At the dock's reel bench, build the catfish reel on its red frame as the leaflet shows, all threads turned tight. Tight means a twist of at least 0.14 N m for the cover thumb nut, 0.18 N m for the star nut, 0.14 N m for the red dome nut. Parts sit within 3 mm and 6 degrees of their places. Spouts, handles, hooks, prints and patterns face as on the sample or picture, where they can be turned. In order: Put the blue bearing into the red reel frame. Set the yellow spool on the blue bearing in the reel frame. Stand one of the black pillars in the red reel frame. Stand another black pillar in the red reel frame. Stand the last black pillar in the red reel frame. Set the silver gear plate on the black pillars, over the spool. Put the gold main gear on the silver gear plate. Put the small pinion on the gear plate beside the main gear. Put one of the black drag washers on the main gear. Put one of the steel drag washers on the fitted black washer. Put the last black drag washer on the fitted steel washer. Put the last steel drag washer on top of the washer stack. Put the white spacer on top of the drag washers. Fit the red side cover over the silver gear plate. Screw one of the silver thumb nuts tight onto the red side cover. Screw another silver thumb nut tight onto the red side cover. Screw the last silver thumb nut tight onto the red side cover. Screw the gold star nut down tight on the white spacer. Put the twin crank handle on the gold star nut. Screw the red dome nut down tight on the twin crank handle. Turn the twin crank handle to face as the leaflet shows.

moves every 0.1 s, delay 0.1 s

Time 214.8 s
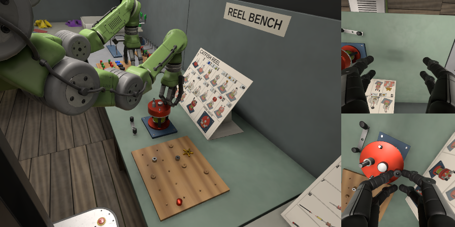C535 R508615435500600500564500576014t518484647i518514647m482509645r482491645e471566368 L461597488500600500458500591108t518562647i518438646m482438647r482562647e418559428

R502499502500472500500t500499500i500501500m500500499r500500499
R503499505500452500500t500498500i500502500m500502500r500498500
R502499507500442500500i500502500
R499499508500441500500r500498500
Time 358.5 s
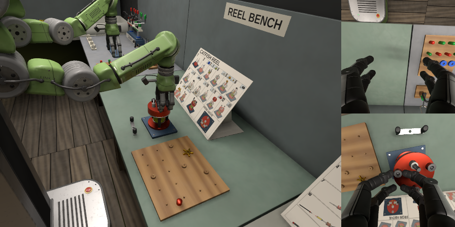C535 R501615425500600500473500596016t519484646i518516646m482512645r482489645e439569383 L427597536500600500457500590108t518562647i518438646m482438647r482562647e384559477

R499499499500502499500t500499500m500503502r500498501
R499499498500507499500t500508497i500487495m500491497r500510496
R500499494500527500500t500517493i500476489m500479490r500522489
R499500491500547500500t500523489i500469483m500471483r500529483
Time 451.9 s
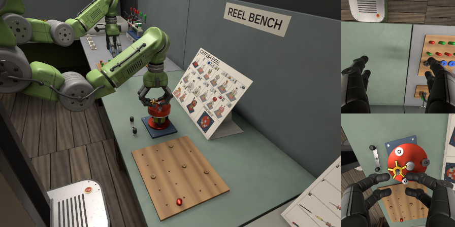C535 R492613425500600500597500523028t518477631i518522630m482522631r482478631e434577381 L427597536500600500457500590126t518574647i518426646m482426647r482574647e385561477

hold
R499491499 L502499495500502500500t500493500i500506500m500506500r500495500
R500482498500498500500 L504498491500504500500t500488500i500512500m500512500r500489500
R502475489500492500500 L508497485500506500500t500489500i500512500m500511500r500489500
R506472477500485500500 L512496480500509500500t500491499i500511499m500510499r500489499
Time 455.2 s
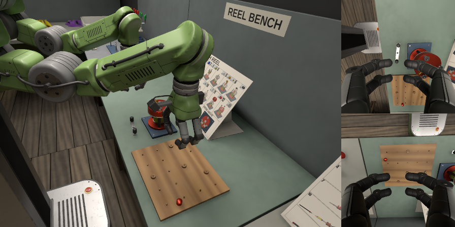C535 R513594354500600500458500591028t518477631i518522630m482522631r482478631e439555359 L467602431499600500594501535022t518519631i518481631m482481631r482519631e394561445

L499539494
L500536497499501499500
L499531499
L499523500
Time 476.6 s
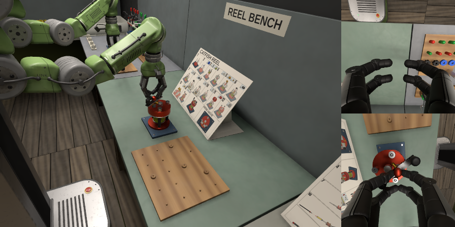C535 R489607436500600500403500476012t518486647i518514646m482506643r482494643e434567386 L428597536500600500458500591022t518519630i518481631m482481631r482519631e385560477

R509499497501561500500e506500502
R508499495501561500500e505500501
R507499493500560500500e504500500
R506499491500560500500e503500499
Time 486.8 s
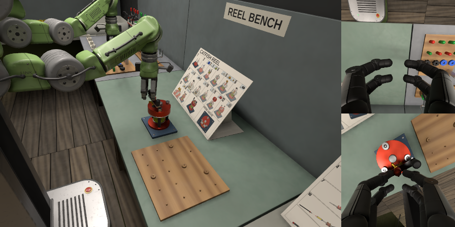C535 R486606431500600500497500400018t519483647i518517646m482516646r482483646e430561381 L428597536500600500458500591022t518519630i518481631m482481631r482519631e385560477

hold
hold
R499500499500501500500t500504499i500498500m500498500r500502500
Ri500496499m500497499r500504499
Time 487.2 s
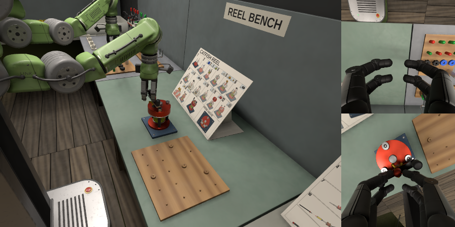C535 R486607431500600500497500400018t519483647i518517646m482516646r482483646e429562381 L428597536500600500458500591022t518519630i518481631m482481631r482519631e385560477

R500499499500503500500t500512495i500484494m500485494r500516494
R500499500500508500500t500520490i500472486m500473486r500527486
R500499502500525500500t500524487i500468481m500471483r500529483
R501499505500543499500t500522489i500471484m500480489r500520489
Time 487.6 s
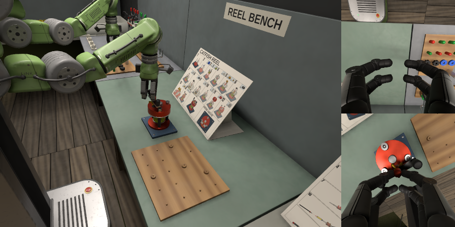C535 R486607432500600500491500400012t519485646i518514646m482506642r482494642e430562381 L428597536500600500458500591022t518519630i518481631m482481631r482519631e385560477

R503499506500552499500
R505498506500554500500t500521490i500472485m500482490r500519490
R506498504500555500500i500473486m500482490r500518490
R507499503500555500500t500520491m500483491r500517491e508503507
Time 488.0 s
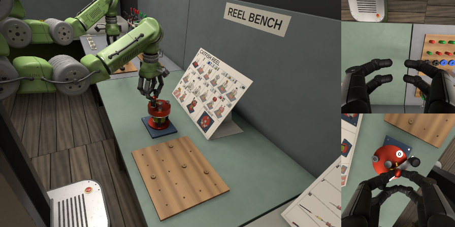C535 R487607435500600500428500430011t518486646i518513645m482505642r482495642e432566384 L428597536500600500458500591022t518519630i518481631m482481631r482519631e385560477

R508499501500555500500t500519491i500474487e508501506
R508498499500554500500i500475488m500484492r500516492
R508499498500554500500t500518492m500485492r500515492e506500503
R507499497500554500500i500476488m500485493r500515493e504497501
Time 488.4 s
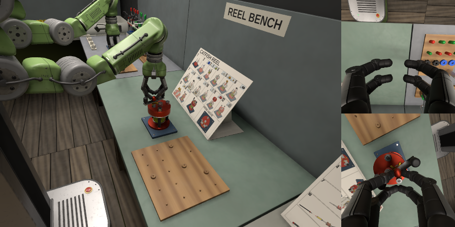C535 R491607436500600500400500504011t518486646i518514646m482505642r482495642e436567386 L428597536500600500458500591022t518519630i518481631m482481631r482519631e385560477

R506498495500554500500t500517493m500486493r500514493e503498500
R506499493500554500500i500477489r500513493e503501500
R505499492500555500500t500516493i500478490m500488494r500512494e502501499
R503499491500555500500t501515494i500479491m500489495r500511495e501500498
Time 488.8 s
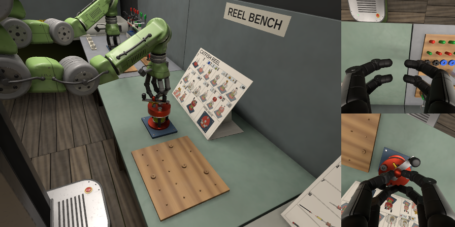C535 R494607434500600500434500575011t518486646i518514646m482505642r482494643e437567386 L428597536500600500458500591022t518519630i518481631m482481631r482519631e385560477

R501499491500555500500t501514494i500481491m500490495r500510495e499499497
R500499491500550500500t501513494i500482492m500491496r500509496e498499497
R499499494500532500500t500512495i499483493m500493497r500507497
Ri499484493
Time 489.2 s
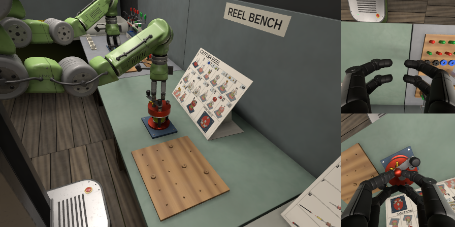C535 R495607431500600500507500600012t519486646i518514646m482506643r482494643e437567385 L428597536500600500458500591022t518519630i518481631m482481631r482519631e385560477

Rt500511495m500494497r500506497
Ri499485494
Rt500510496m500495498r500505498
R499497499500498500500t500507498i500491497m500497499r500503499
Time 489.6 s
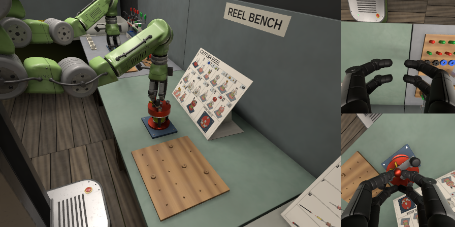C535 R495607431500600500517500599012t519486646i518514646m482506643r482494643e437567384 L428597536500600500458500591022t518519630i518481631m482481631r482519631e385560477

R499491500500493500500t500502500i500498500m500499500r500501500
R499485501500490500500t500499500i500501500m500501500r500499500
R499482500500492500500m500501500r500499500
R499486499500496500500t500497500i500503500m500505501r500495501
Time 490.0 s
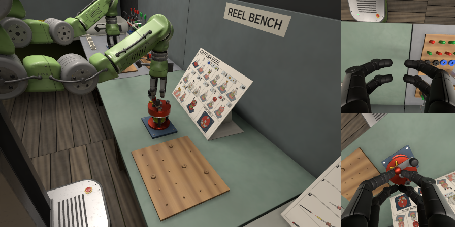C535 R495603431500600500507500600012t518486647i518514646m482507644r482493644e437565385 L428597536500600500458500591022t518519630i518481631m482481631r482519631e385560477

R500492499t500498500m500507502r500493502e501490500 Le501501501
R500497500500493500500i500502500m500508502r500493502
R499500503500474500500t500499500m500506502r500494502
R498500506500456500500
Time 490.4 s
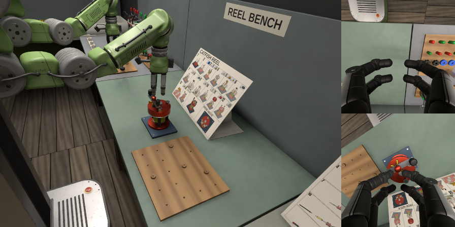C535 R495600431500600500496500600017t518483647i518516646m482514645r482486646e437560385 L428597536500600500458500591022t518519630i518481631m482481631r482519631e385560477

R497499507500449500500m500502501
R495499506501448500500
R493499505501447500500r500499500
R492499503500447500500m500501500
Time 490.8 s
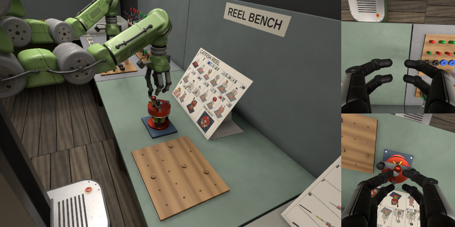C535 R494600435500600500429500570018t518483647i518517646m482516646r482484646e437557386 L428597536500600500458500591022t518519630i518481631m482481631r482519631e385560477

R492500502500448500500
R491500501500448500500e495498499
R491499499500448500500e495504498
R492499497500447500500e495505497
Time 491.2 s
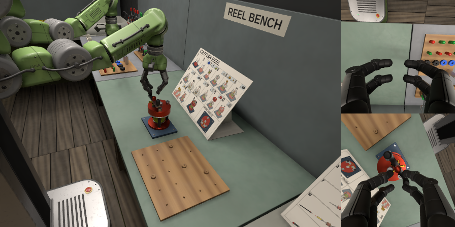C535 R490600436500600500400500499018t518483647i518517646m482517646r482483646e434554385 L428597536500600500458500591022t518519630i518481631m482481631r482519631e385560477

R492499496500447500500e495503496
R492500495500447500500e495504496
R493499494501448500500e495503495
R494499492500448500500e496503495
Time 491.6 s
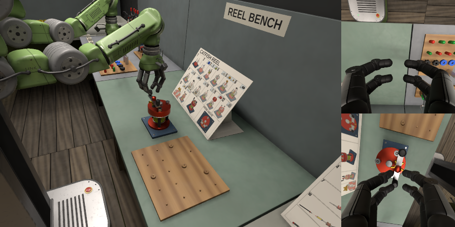C535 R487600434500600500430500429018t518483647i518517646m482517646r482483646e432556384 L428597536500600500458500591022t518519630i518481631m482481631r482519631e385560477

R496499491500447500500e497503496
R498500492500454500500e498503496
R499500495500473500500e499502498
Re501501500
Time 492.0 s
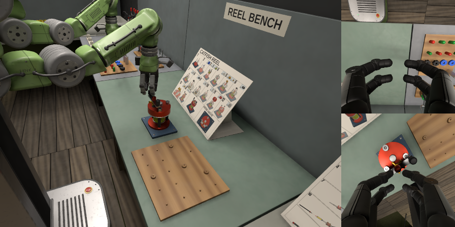C535 R486600432500600500492500400018t518483647i518517646m482517646r482483646e430558382 L428597536500600500458500591022t518519630i518481631m482481631r482519631e385560477

hold
hold
R499506498
R499513498
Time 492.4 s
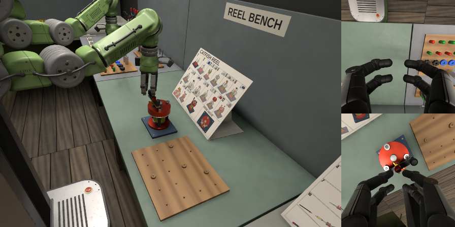C535 R486601432500600500495500400018t518483647i518517646m482517646r482483646e430558382 L428597536500600500458500591022t518519630i518481631m482481631r482519631e385560477

R499516498500499500500
R500514499
R500509499
hold
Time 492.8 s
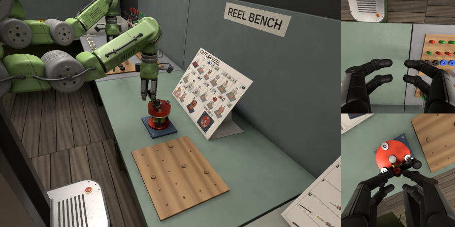C535 R486607431500600500496500400018t518483647i518517646m482517646r482483646e430561381 L428597536500600500458500591022t518519630i518481631m482481631r482519631e385560477

R499499499
hold
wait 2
Rt500502500i500499500m500498500r500501500
R499500499500501500500t500507498i500490497m500490497r500510497
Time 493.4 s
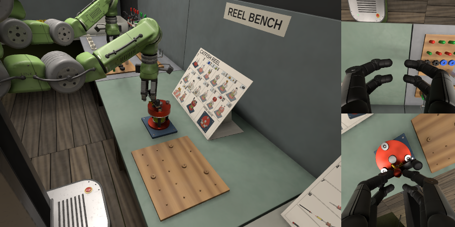C535 R486607431500600500496500400018t518483647i518517646m482517646r482483646e430562381 L428597536500600500458500591022t518519630i518481631m482481631r482519631e385560477

R499500499500503500500t500517493i500477490m500477490r500523490
R499499500500508500500t500525487i500466481m500467481r500534481
R500499503501525500500i500469482m500475485r500525485
R502499505501543500500t500523489i500470484m500479488r500521488
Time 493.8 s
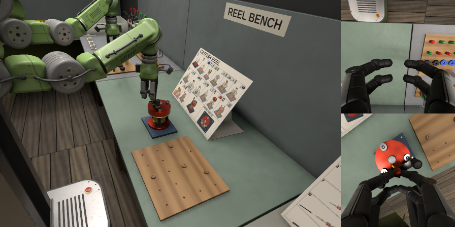C535 R486607432500600500485500401011t518486646i518513645m482505642r482495642e430562381 L428597536500600500458500591022t518519630i518481631m482481631r482519631e385560477

R503499506500552500500t500520490i500472485m500482490r500518490
R505499506499554500500t500519491i500474487m500483491r500517491
R506499505500554500500t500519492i500475488m500484492r500516492
R507499503500554499500t500518492e508503506
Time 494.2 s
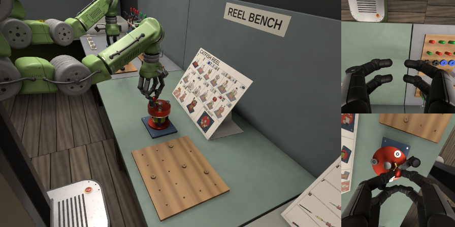C535 R487608435500600500421500439011t518486646i518514646m482505642r482495642e432566384 L428597536500600500458500591022t518519630i518481631m482481631r482519631e385560477

R507499501500554500500i500476488m500485492r500515492e507501505 Le501499501
R508499500500554500500t500517493i500477489m500486493r500514493
R508499498500555500500t500516493i500478490m500487494r500512494e506500503
R507499496500554500500t500515494i500479491m500488495e504498501
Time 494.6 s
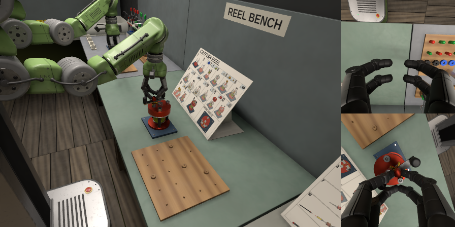C535 R491608436500600500401500515012t518486646i518514646m482506643r482495643e436567387 L428597536500600500458500591022t518519630i518481631m482481631r482519631e385560477

R507499495500554500500t500514494i500480491m500489495r500510495e503498500
R506499493500554500500t501513495i500481492m500490496r500509496e503501500
R504499492500554500500t501512495i500483493m500492496r500508496e502502499
R503499491500554500500i500484493r500507497e500501498
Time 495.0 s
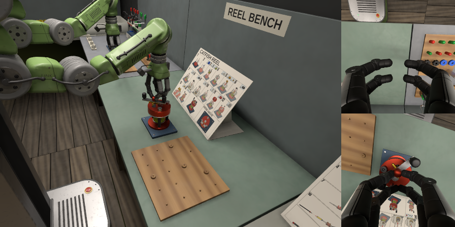C535 R494607434500600500442500582012t518486646i518514646m482506643r482494643e437567386 L428597536500600500458500591022t518519630i518481631m482481631r482519631e385560477

R502499491500554500500t500511495m500493497r500506497e499499497
R500499491500551500500i500485494m500494498e498499496
R499499494500532500500t500510496i500486495m500495498r500506498
R499499497
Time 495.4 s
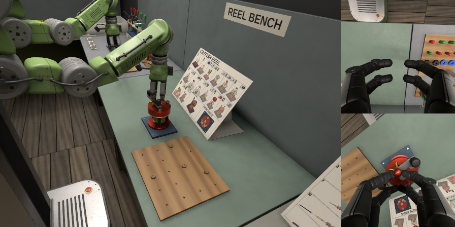C535 R495607431500600500513500599012t518485646i518514646m482506643r482494643e437567385 L428597536500600500458500591022t518519630i518481631m482481631r482519631e385560477

R499499499500502500500
Ri500486494r500505497
Rt500509497i500487495m500496498r500504498
R499498499500499500500t500507497i500491496m500497498r500503498
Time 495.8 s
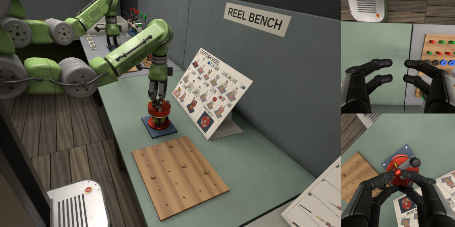C535 R495607431500600500518500598012t518485647i518514646m482506644r482494643e437567385 L428597536500600500458500591022t518519630i518481631m482481631r482519631e385560477

R500492500500494500500t500502499i500497499m500499500r500501500
R500486500500489500500t500499500i500501500m500501500r500500501
R499482500500491500500t500499500i500501500m500501500r500499500
R498485499500495500500t500497501i500504501m500506501r500494501
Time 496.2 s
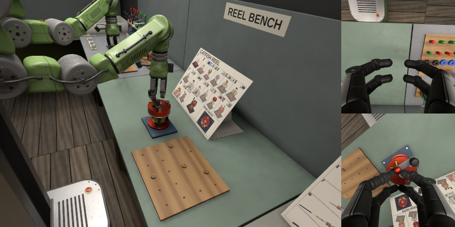C535 R495604431500600500508500600011t518485646i518513646m482507644r482493644e437565385 L428597536500600500458500591022t518519630i518481631m482481631r482519631e385560477

R499490499t500498500m500507501r500492501
R500496500500496500500m500508502r500492502
R500499503500476500500
R498500506500453500500i500501500r500497501
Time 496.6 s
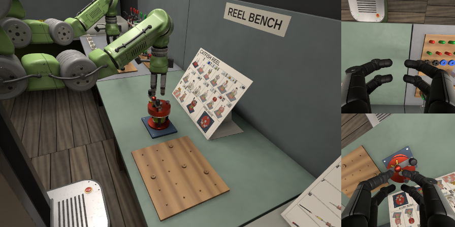C535 R495600431500600500499500600017t518483647i518516647m482514645r482485646e437562385 L428597536500600500458500591022t518519630i518481631m482481631r482519631e385560477

R496500507500442500500m500502501
R494499507500440500500
R492499506500440500500
R491499504501440500500
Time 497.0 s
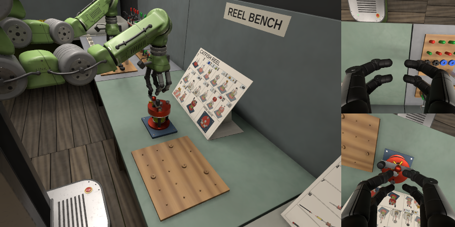C535 R493600435500600500424500565018t518483646i518517647m482517646r482484646e437558386 L428597536500600500458500591022t518519630i518481631m482481631r482519631e385560477

R490500501501440500500
R490499499500439500500e493495497
R490499498500440500500e494500497
R491499496500440500500e494504496
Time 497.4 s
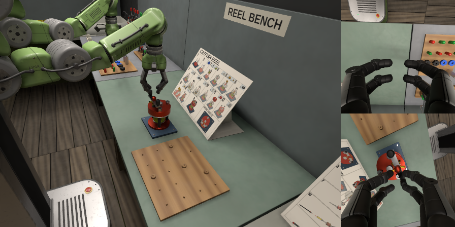C535 R489600436500600500402500481018t518483646i518517647m482517646r482484646e434555385 L428597536500600500458500591022t518519630i518481631m482481631r482519631e385560477

R491500494500440500500e494505495
R493500492500440500500e495506495
R495499491500440500500
R497499490500444500500
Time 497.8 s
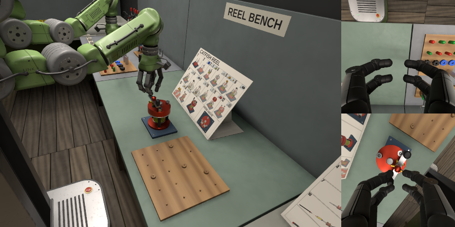C535 R486600433500600500453500412018t518483646i518517647m482517646r482484646e431557383 L428597536500600500458500591022t518519630i518481631m482481631r482519631e385560477

R498500493500464500500
hold
R500499499500498500500
hold
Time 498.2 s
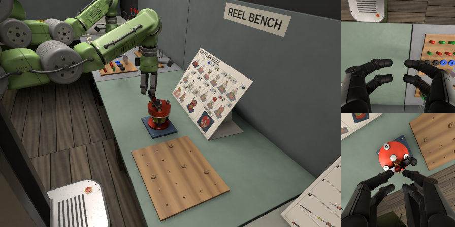C535 R486600431500600500495500400018t518483646i518517647m482517646r482484646e429554381 L428597536500600500458500591022t518519630i518481631m482481631r482519631e385560477

hold
R499507499
R499513498
R499516498501499500500
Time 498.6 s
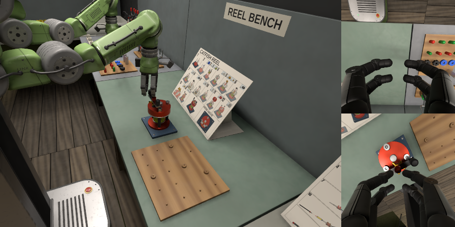C535 R486602431500600499495499400018t518483646i518517647m482517646r482484646e430555381 L428597536500600500458500591022t518519630i518481631m482481631r482519631e385560477

R499515499
R499509499
hold
hold
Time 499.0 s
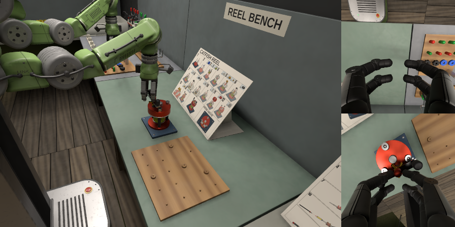C535 R486607431500600500496500400018t518483646i518517647m482517646r482484646e429558381 L428597536500600500458500591022t518519630i518481631m482481631r482519631e385560477

hold
R499500499500501500500t500501500i500499500m500499500
Rr500501500
R499500499500503500500t500508497i500488496m500489496r500510496
R500499500500508500500t500517493i500476489m500476489r500524489
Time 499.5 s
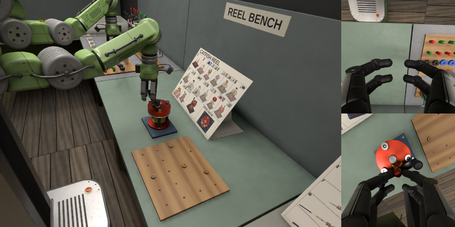C535 R486607432500600500494500400017t518483646i518516647m482516646r482484646e429559381 L428597536500600500458500591022t518519630i518481631m482481631r482519631e385560477

R500499503500525500500t500525487i500465479m500466480r500534480
R502499505500543500500t500525486i500466479r500526484
R503499506500552500500t500524487i500467481m500477486r500523486
R505498505500554499500t500522489i500470483m500479488r500521488
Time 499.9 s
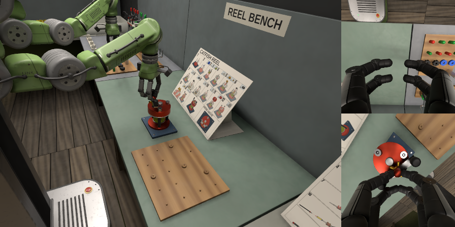C535 R486608433500600500451500413011t518486645i518513645m482505642r482495642e430561382 L428597536500600500458500591022t518519630i518481631m482481631r482519631e385560477

R506498504500554500500t500521490i500470484m500480489r500520489
R507498503500554500500i500471485r500519490
R507498501500554500500t501520491m500481490
R507498500500554500500i500472486m500482490r500518491
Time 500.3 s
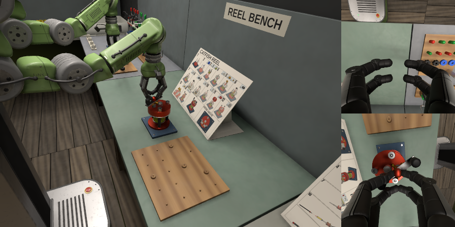C535 R489608436500600500403500475011t518486646i518514646m482505642r482495642e433564385 L428597536500600500458500591022t518519630i518481631m482481631r482519631e385560477

R508499498500554500500t501519491i500473486m500483491r500517491
R508499496500554500500t500518492i500475488m500484492r500516492e507504503
R506499494500554500500t500517493i500476489m500485493r500514493e505499501
R505499493500554500500t500516493i500477489m500486493r500513493e504499500
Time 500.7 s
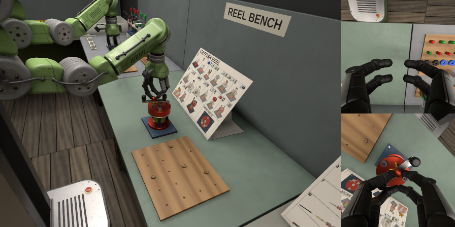C535 R493608435500600500415500553011t519486646i518514646m482506643r482495642e437568387 L428597536500600500458500591022t518519630i518481631m482481631r482519631e385560477

R504499492500554500500t500515493i500478490m500487494r500512494e503500499
R503499491500554500500t500514494i500480491m500489495r500511495e502500498
R501499491500554500500i500481491m500490495r500509495e501500497
R500499491500551500500t500513494i500482492m500491495r500509496e500500497
